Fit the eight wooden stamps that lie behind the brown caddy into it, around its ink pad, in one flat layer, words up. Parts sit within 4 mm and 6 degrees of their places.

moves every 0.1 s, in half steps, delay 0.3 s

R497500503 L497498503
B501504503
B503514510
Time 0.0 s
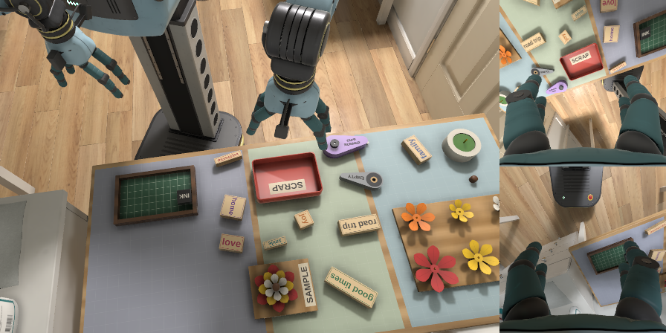C564 R409647375500600500597500474112t519434631i519566631m481566631r481434631e332594382 L511639336500600500403500526112t519566631i519434631m481434631r481566631e531591410

B506528519
R510500498 L510504498 B508539526
B509546531
B509547532
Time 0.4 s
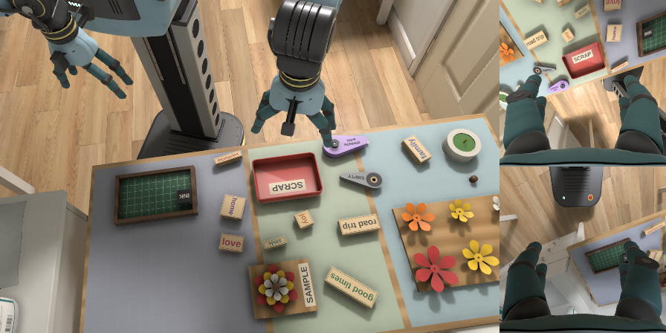C564 R414647372501600500597499477112t519434631i519566631m481566631r481434631e340594377 L518638337501600500403501523112t519566631i519434631m481434631r481566631e538591410

B509542528
B507533522
B504520514
hold
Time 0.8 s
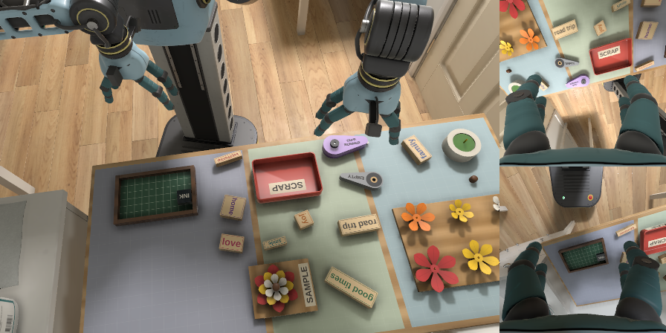C564 R442648363499600501599501486112t519434631i519566631m481566631r481434631e364594362 L548639337499600500401499514112t519566631i519434631m481434631r481566631e558591413

hold
hold
hold
hold
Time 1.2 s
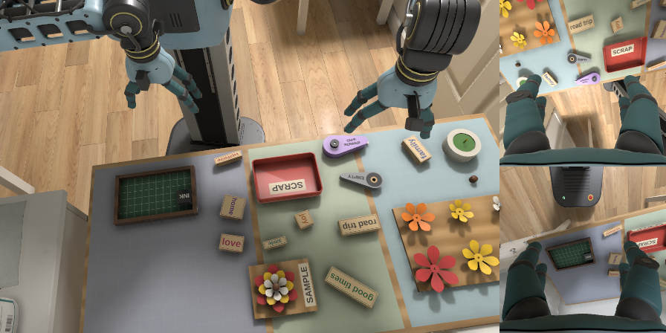C564 R447647362500600500599500488112t519434631i519566631m481566631r481434631e370594358 L554638339500600500401500512112t519566631i519434631m481434631r481566631e564591415

hold
hold
hold
hold
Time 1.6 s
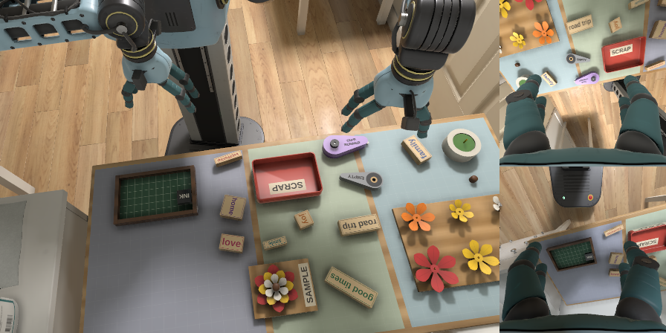C564 R448648362500600500599500488112t519434631i519566631m481566631r481434631e371594358 L555639339500600500401500512112t519566631i519434631m481434631r481566631e563591414

hold
hold
hold
R513516501504514499500t500502500i500498500m500498500r500502500
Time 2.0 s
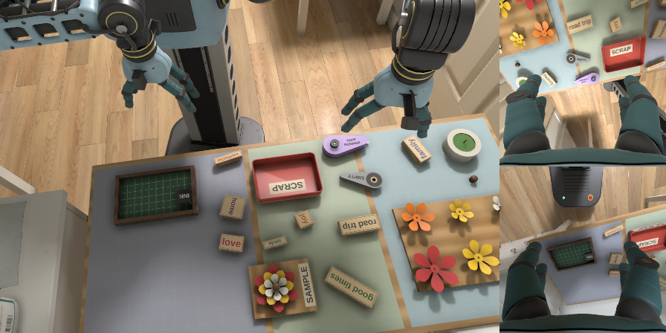C564 R447647362500600500599500488112t519434631i519566631m481566631r481434631e371594358 L554638339500600500401500512112t519566631i519434631m481434631r481566631e564591414

R527536498510528498500t500512500i500488500m500488500r500512500
R547560492517550494500
R561576489521564493500t500511500i500489500m500489500r500511500
R573592488522574488500t500511499i500490499m500490499r500510499
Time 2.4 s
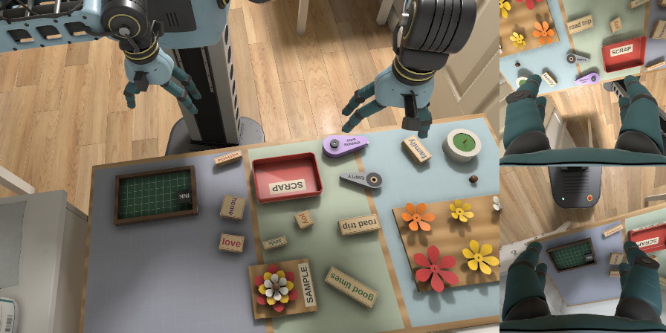C564 R449650362500600503598500481110t519437631i519563631m481563631r481437631e373595358 L554638339500600500401500512112t519566631i519434631m481434631r481566631e564591414

R580604486522578486500t500511500i500489500m500489500r500511500e544564487
R582614485521578481500t500511500i500489500m500489500r500511500e537566491
R578616484518578479500t500512500i500488500m500488500r500512500
R565608485514574477500t500512500i500489500m500489500r500511500
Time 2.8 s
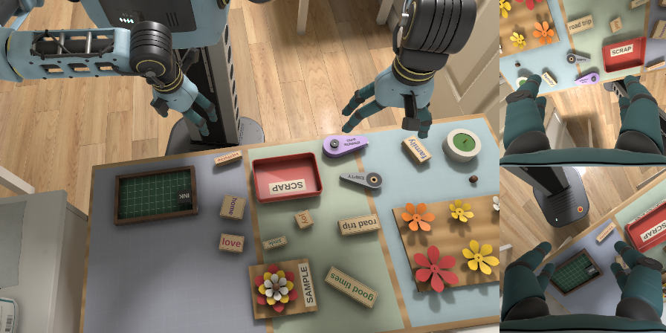C564 R462665360509599515582501443081t519453631i519549631m481549631r481451631e381605355 L554639339500600500401500512112t519566631i519434631m481434631r481566631e564591414

R552594489511568477500t500512500i500489500m500489500r500511500
R534574494508554480500t500505500i500490500m500490500r500510500
R520556497504538484500t500504500i500495500m500495500r500505500
R507534499501522490500i500499500m500499500r500501500
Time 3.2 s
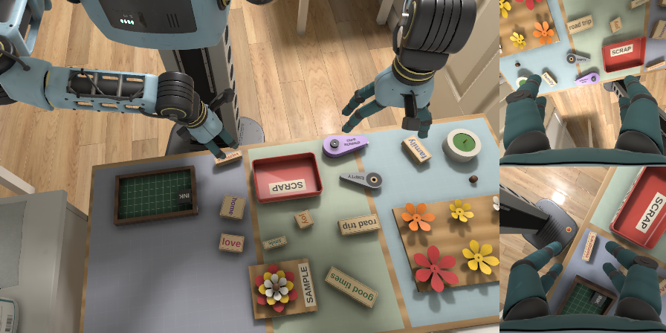C564 R475685357528595516549501413054t519466631i519537631m481537631r481463631e385616354 L554639339500600500401500512112t519566631i519434631m481434631r481566631e563592414

R503516500t500509498i500490498m500490498r500510498
Rt500501500i500498500m500498500r500502500
hold
hold
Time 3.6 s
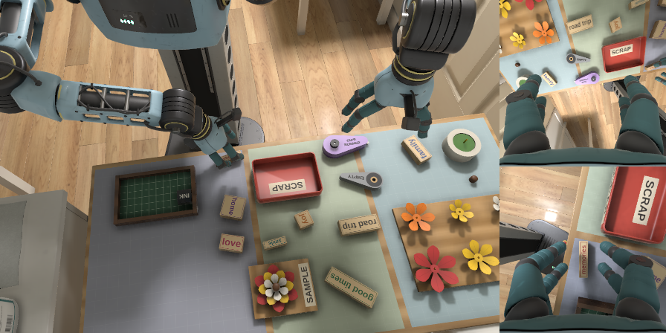C564 R478692356536592513533500406044t519471631i519531631m481531631r481469631e384621354 L554638339500600500401500512112t519566631i519434631m481434631r481566631e563592414

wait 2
R497498503
hold
R497498503
R497498503
hold
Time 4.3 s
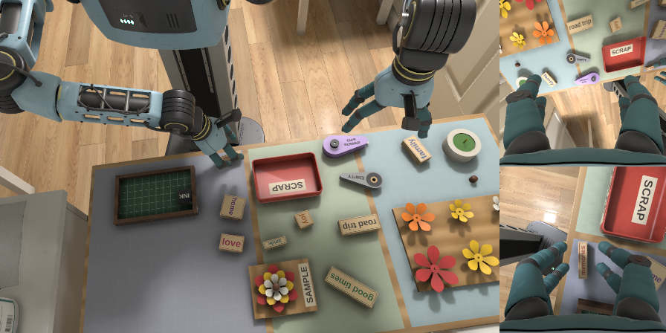C564 R478692356537592513533500406043t519471631i519530631m481529631r481471631e384621354 L554639339500600500401500512112t519566631i519434631m481434631r481566631e564592414

hold
R496514501t500505500i500494500m500494500r500506500
R494528500
R494534500t500505500
R497528500t500505500i500494500m500494500r500506500
R499518501500500500500t500505500i500494500m500494500r500506500
R500510503t500505500i500494500m500494500r500506500
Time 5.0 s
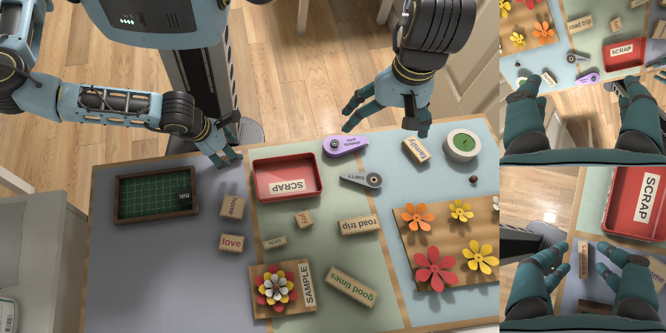C564 R477695356537592513533500406035t519475631i519525631m481525631r481475631e384623354 L554638339500600500401500512112t519566631i519434631m481434631r481566631e564592414

Rt500505500i500494500m500494500r500506500
Rt500505500i500494500m500494500r500506500
Rt500505500i500494500m500494500r500506500
Rt500505500i500494500m500494500r500506500
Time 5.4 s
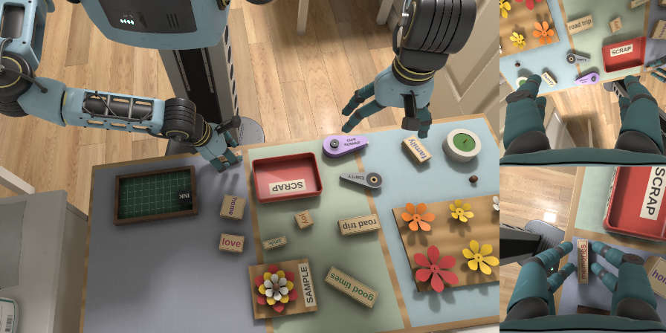C564 R478699356537592513533500406023t519480631i519519631m481519631r481481631e384625355 L554639339500600500401500512112t519566631i519434631m481434631r481566631e563592414

Rt500505500i500495500m500499500r500501500
Rt500501499i500497499m500496498r500504498
Rt500503498i500494497m500491496r500509496
Rt500505498i500491496m500487495r500513495
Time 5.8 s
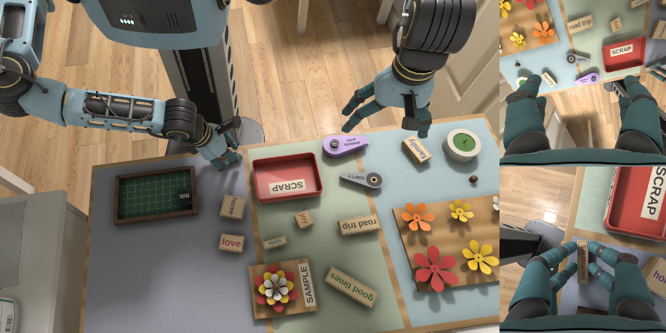C564 R478699356537592513533500406011t519486631i519513631m481515632r481485632e384625355 L554638339500600500401500512112t519566631i519434631m481434631r481566631e564592414

Rt500505498i500492496
hold
hold
R496476499t500497501i500503501m500494498r500506498
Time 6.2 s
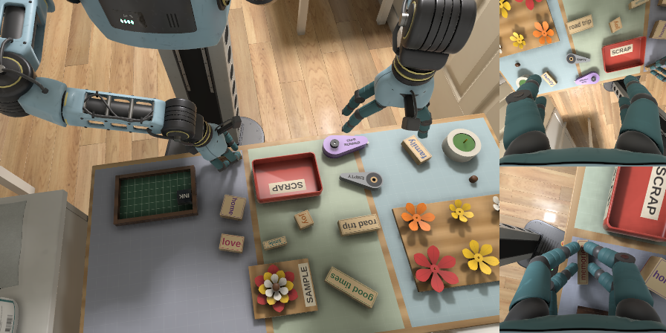C564 R478699356537592513533500406000t519491629i519506629m481514631r481486631e384625355 L554639339500600500401500512112t519566631i519434631m481434631r481566631e564592414

R491452494501502499500e489472497
R477432478501506499500i500503501
R460426458500510497500t500502499i500498499m500489496r500511496
R437440430500512497500t500504498i500495498m500488495r500512495
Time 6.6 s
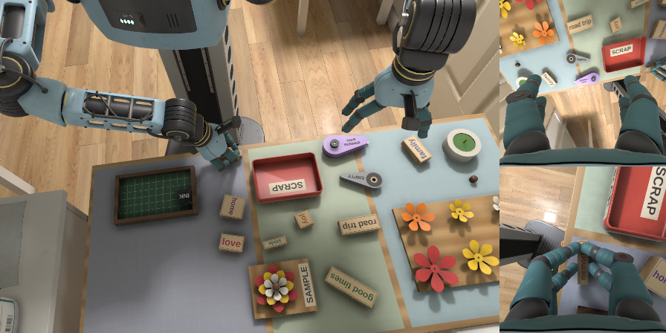C564 R477697355537592513533500406000t519490629i519506628m481514631r481486631e383623354 L554639339500600500401500512112t519566631i519434631m481434631r481566631e564592414

R417460408501514499500
R404482392501516499500t500502499
R400494391501518499500t500499501i500502501m500492497r500508497e435500512
R410508403500516497500t500497501i500504501m500494498r500506498
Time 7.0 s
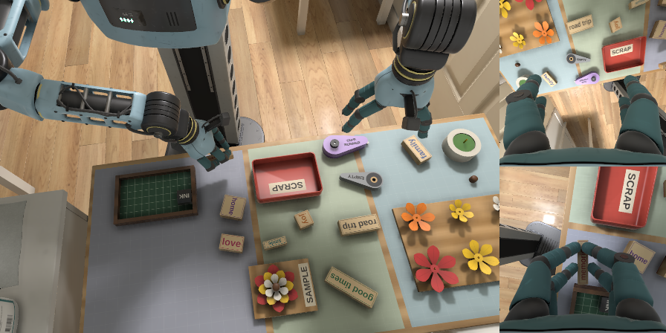C564 R470685346539591511527500404000t519491629i519505628m481514631r481486631e373618355 L554639339500600500401500512112t519566631i519434631m481434631r481566631e564591414

R424516417499514499500
R446526441499510499500t500501499i500498499m500489496r500511496
R464532462500508500500t500503499i500495498m500488495r500512495
R481526482
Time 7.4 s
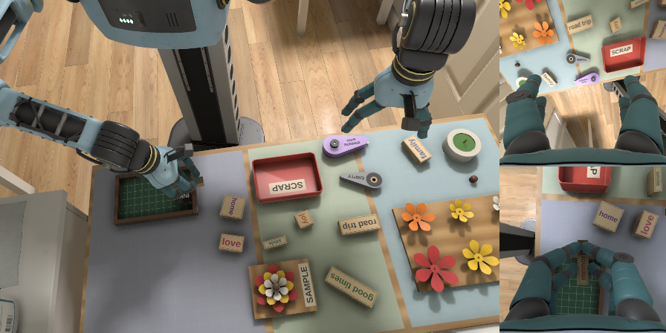C564 R453685328541591508517500402001t519490630i519507629m481515631r481486631e362619357 L554639339500600500401500512112t519566631i519434631m481434631r481566631e564591414

hold
hold
Rt500498501i500504502m500494498r500506498
hold
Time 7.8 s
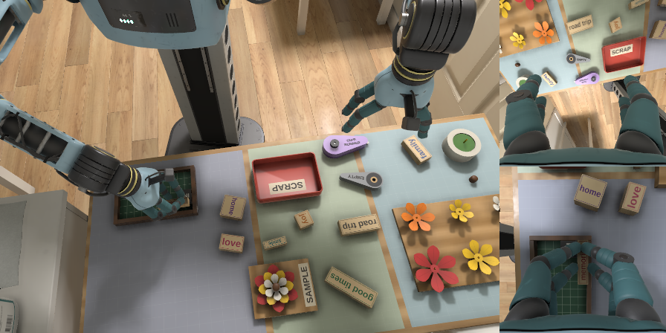C564 R447690321542591506513501401000t519491629i519505628m481514631r481486631e361622358 L554638339500600500401500512112t519566631i519434631m481434631r481566631e564591414

Rt500499500i500501500m500491497r500508497
Rt500503499i500496498m500488496r500512496
hold
hold
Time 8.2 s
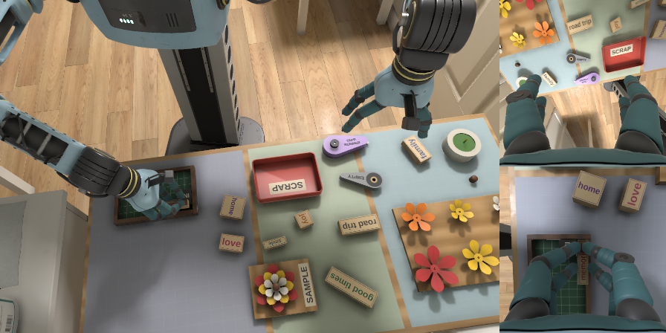C564 R447690321542591506513501401000t519490629i519506629m481514631r481486631e361622358 L554638339500600500401500512112t519566631i519434631m481434631r481566631e564591414

hold
Rt500498501i500502501m500493498r500507498
Rt500497501i500503502m500494498r500506498
R499502504t500498501m500493498
R499506504t500502499i500497499m500488496r500512496
R499510504499498499500i500495497m500488495r500512495
R499512504497498500500m500488495
R499512504492498500500t500502499i500497498
